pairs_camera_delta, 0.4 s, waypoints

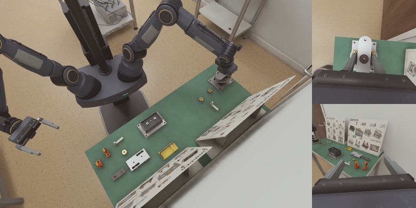R -454 148 707, 93 37 -1, -32 80 -51, 110. L 396 -183 969, 34 21 91, 59 71 -39, 44. Base. Camera 890, -4 -45 -89

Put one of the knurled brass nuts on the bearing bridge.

R: position x=+0 y=+0 z=+0 | L: position x=-15 y=-3 z=-36 rotation rx=+0.0 ry=+0.5 rz=+1.5 grip=-6
